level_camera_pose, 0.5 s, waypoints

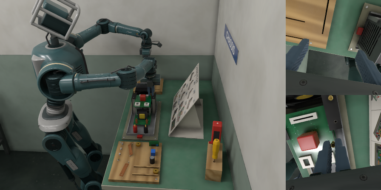R 12 836 1423, 1 99 12, 99 0 -10, 8. L -4 780 1695, 0 100 0, -11 0 -99, 84. Base. Camera 995, -2 51 86, 100 4 0
R503709606501599512599500490008 L499695674500600500489500401084 B500500500

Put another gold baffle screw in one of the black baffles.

R506713613502599512599499490007
